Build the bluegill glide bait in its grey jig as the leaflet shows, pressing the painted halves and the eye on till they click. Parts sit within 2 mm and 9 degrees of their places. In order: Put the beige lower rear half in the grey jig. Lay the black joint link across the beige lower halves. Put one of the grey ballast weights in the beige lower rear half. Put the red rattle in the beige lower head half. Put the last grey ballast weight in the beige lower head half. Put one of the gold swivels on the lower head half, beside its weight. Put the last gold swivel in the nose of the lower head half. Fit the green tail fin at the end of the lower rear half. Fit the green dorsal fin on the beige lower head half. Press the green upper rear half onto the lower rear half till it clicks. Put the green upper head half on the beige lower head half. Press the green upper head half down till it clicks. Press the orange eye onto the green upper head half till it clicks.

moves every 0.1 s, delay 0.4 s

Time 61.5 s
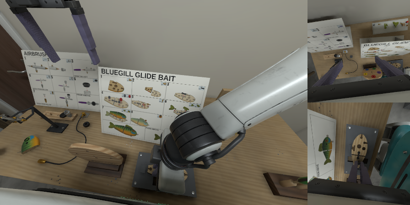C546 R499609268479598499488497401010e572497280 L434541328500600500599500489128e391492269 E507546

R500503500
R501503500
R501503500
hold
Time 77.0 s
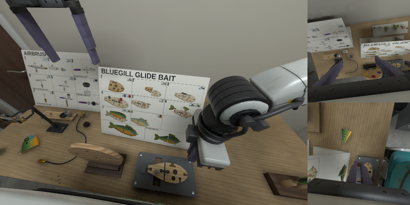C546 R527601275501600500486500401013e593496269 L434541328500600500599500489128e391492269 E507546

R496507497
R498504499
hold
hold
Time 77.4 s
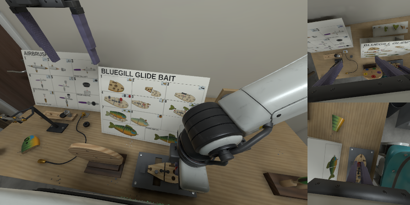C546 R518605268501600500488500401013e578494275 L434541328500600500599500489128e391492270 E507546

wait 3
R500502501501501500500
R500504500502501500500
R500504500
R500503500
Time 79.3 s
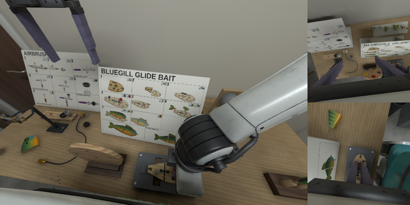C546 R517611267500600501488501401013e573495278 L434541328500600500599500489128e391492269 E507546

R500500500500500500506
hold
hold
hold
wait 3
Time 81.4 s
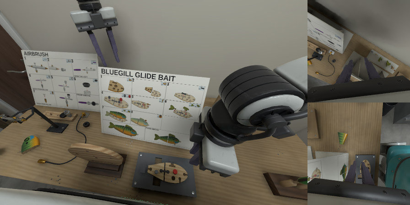C546 R531593275499600501470501404019e598493263 L451557359506600502581494558038e412500291 E507546

R541477522500514499500e520516483 L521535506499470496500
R541477523500515499500e516515487 L520534505498470495500e503518509
R541477523500515499500 L520534504497470495500
R539478522500514498500 L520535504497470495500
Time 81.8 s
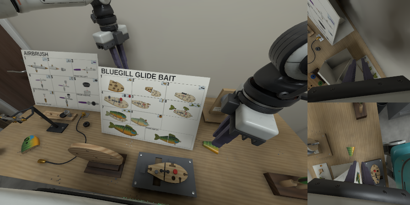C546 R549582285499600500450500413019e613497249 L461571364510599505548491587022e417506296 E507546

R533482518500512498500 L520536503498471495500
R526486514500509499500 L518536503498473495500
R517490510500506499500 L514531503498478496500
R511494506500504499500 L510525502498484497500
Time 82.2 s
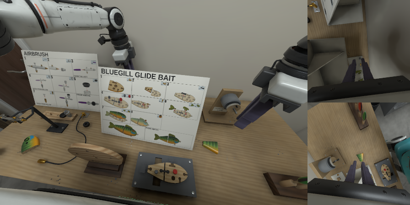C546 R564573294499600500434499425019e620504242 L469585366513599506510492599022e419513300 E507546

R506496504 L507517501499490498500
R503498502 L504512501499494498500
R501499501 L502507501
L500504500
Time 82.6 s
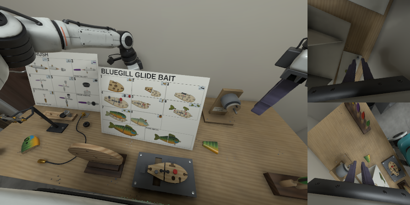C546 R578566301499600500422499437019e621504240 L478602368517598509464498593022e423519303 E507546

hold
hold
L500500500
R500500500500501500500
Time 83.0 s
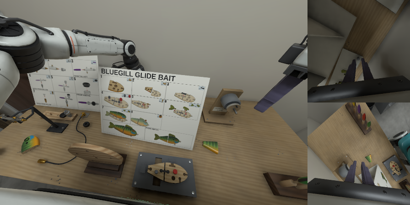C546 R580564302500600500421500438019e621504240 L480608369519598509454500589022e424522304 E507546

hold
hold
L502503500
L504505501e506499500
L504507501e506501501
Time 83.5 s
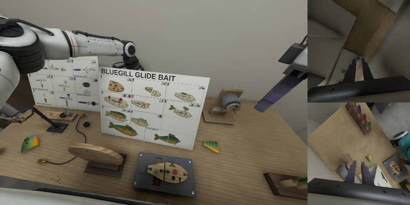C546 R580564302500600500421500439019e621504241 L480608368519598509455500589022e424522304 E507546

L503507501
L501508500
L500507501
L500506501
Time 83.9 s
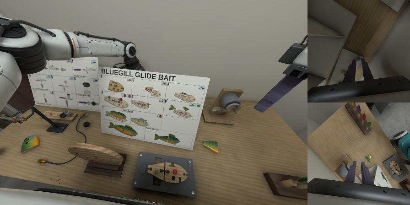C546 R580564302500600500421500439019e621504241 L481610368519598509455501589022e425522305 E507546

L500505500
L500503500
L500502500
hold
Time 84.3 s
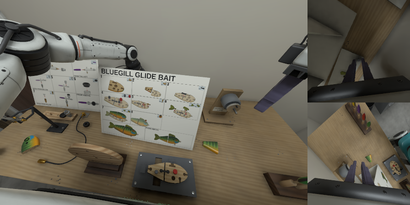C546 R580564302500600500421500439019e621504241 L482613369519598509455500589022e426524305 E507546

hold
L500500500500500500479
hold
hold
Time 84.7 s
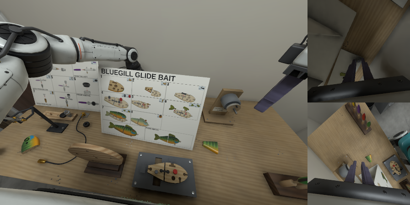C546 R580564302500600500421500439019e621504241 L482614369519598509455500589022e427525305 E507546

hold
hold
hold
hold
hold
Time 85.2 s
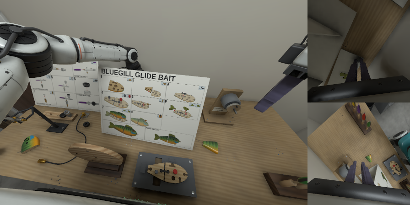C546 R580564302500600500421500439019e621504241 L482615369519598509455500589011e427525305 E507546

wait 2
L500497500
L500493500
L500489500
L500485499
L502479497500503501500
L505472495501508502500
L510465491501514503500e506482496
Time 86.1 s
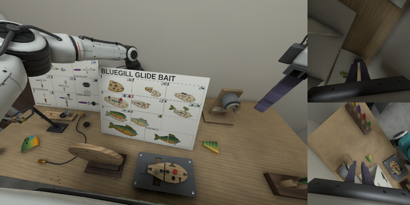C546 R580564302500600500421500439019e621504240 L482613369519598509455500589010e426525305 E507546

L513460487500519503500e510480495
L514459486500521504500
L515460485500522504500
L515460485500522503500
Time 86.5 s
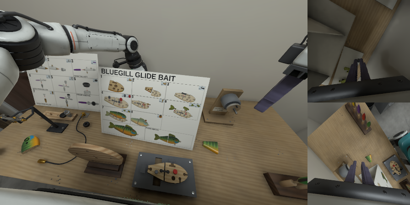C546 R580564302500600500421500439019e621504240 L483604368518598509460499591010e426520304 E507546

L516461485500523503500
L515461484500523503500
L515462483499522502500e518486493
L515462482499521502500
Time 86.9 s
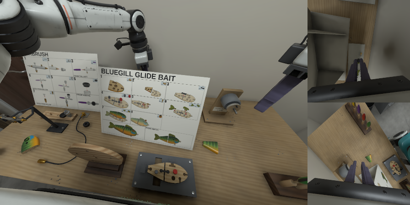C546 R580564302500600500421500439019e621504241 L490584361514599504494497600010e430512302 E507546

L514462479499521502500
L513462475499519501500
L511463470499517501500
L509474461499515501500e496480488
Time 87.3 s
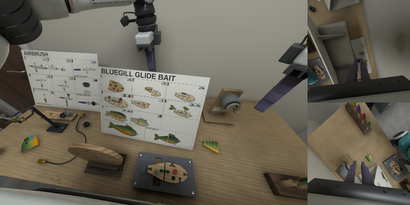C546 R580564302500600500421500439019e621504241 L497566354511599499528497596010e437506299 E507546

L507486454499514501500
L506498452498515501500
L506507453498517501500
L507512454498519500500e488496497
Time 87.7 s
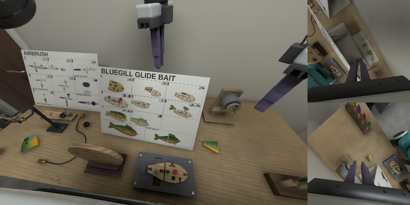C546 R580564302500600500421500439019e621504240 L502552344509600496552499586010e442500296 E507546

L507514455497519500500e491497498
L506516455497519500500e495500500
L506517456497520500500e497502501
L507519457497520499500e500503502
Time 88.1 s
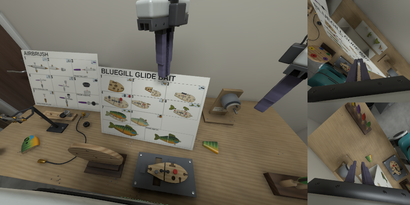C546 R580564302500600500421500439019e621504240 L505550321505600493573501568010e436494292 E507546

L507520457497519499500
L506523458497519499500
L506526460497519499500
L506530462497517499500
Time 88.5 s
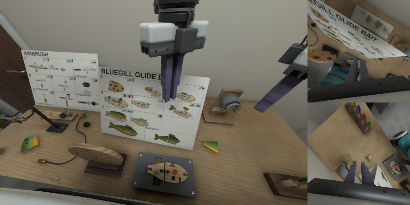C546 R580564302500600500421500439019e621504241 L508558301503599489590503543010e434493291 E507546

L506534464497516499500
L505539468497514499500e516512507
L504543473498512499500
L503548478499510499500
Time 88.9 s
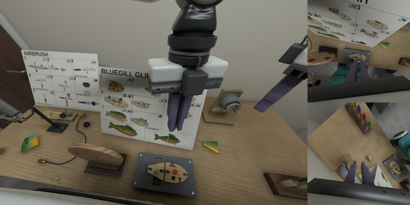C546 R580564302500600500421500439019e621504241 L511569283500599485599502515010e436496293 E507546

L503549483499508499500
L502542490499505499500
L501533495e509513505
L500523498e506507502
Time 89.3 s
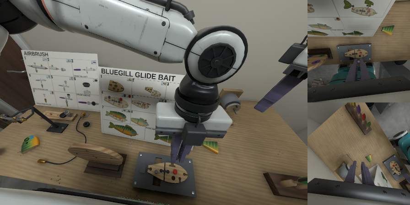C546 R580564302500600500421500439019e621504241 L513587269497598482600502494010e443502297 E507546

L500514500500500500500
L500508501
L500504501
L500502500
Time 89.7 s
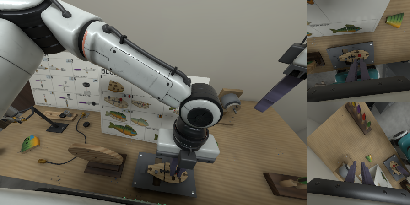C546 R580564302500600500421500439019e621504240 L514604265497598481599501488010e449510300 E507546

hold
hold
hold
hold
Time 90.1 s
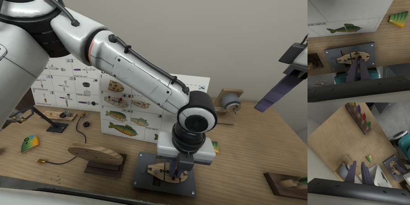C546 R580564302500600500421500439019e621504240 L514607265497598481599501488010e451512301 E507546

L499500497499500500500
L499501494
L499502493498501500500
L500503494498501500500
L500503496
L500503498
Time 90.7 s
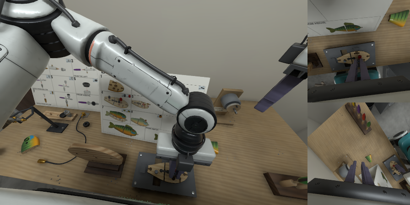C546 R580564302500600500421500439019e621504241 L514607264497598480599501488010e451512301 E507546

hold
L500501500
L500502501
L500503500
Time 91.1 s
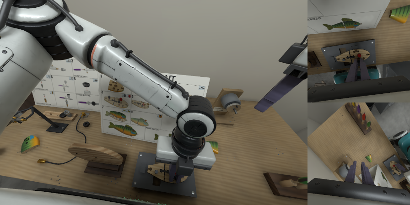C546 R580564302500600500421500439019e621504240 L514609262497598478599500487010e451513301 E507546

L500503500
L499503500
hold
L500502500
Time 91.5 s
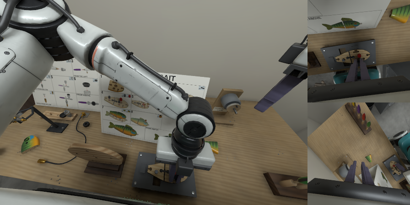C546 R580564302500600500421500439019e621504241 L514610262497597478599500487010e451514301 E507546

hold
L500501500
hold
hold
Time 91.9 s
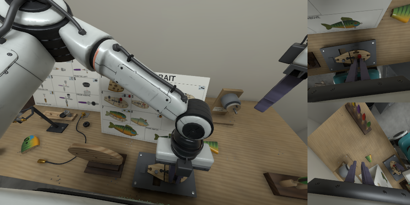C546 R580564302500600500421500439019e621504240 L514611262497598478599500487010e452514301 E507546

hold
L500500500500500500510
L500499500500500500506
hold
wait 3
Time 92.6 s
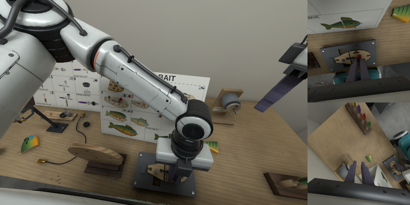C546 R580564302500600500421500439019e621504241 L514611262497598478599500487010e452514302 E507546

hold
hold
hold
hold
